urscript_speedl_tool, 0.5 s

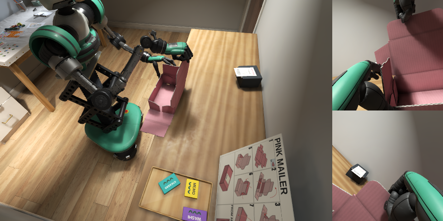R 74 535 720, 48 87 -2, 87 -48 5, 0, tips 21 44 80, 18 48 125, 7 43 74, -10 40 66, -22 39 60. L -35 696 833, 51 69 -51, -82 58 -3, 96, tips 15 10 124, 21 -105 125, 4 -102 126, -12 -100 122, -28 -100 105. Base. Camera 1591, -4 79 62, 100 6 0

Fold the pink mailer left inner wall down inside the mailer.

speedl(in_tool([0.000, 0.000, 0.000, 0.00, 0.00, 0.00]), a=5) # right
rq_move(255) # right
set_thumb([0.000, 0.000, 0.000]) # right
set_index([0.000, 0.000, 0.000]) # right
set_middle([0.000, 0.000, 0.000]) # right
set_ring([0.000, 0.000, 0.000]) # right
set_little([0.000, 0.000, 0.000]) # right
speedl(in_tool([0.017, 0.007, 0.004, 0.12, -0.15, 0.36]), a=5) # left
rq_move(0) # left
set_thumb([0.000, -0.001, 0.000]) # left
set_index([0.000, 0.003, 0.002]) # left
set_middle([0.000, 0.001, 0.000]) # left
set_ring([0.000, 0.001, 0.000]) # left
set_little([0.000, 0.002, -0.001]) # left
set_base([0.000, 0.000, 0.000])
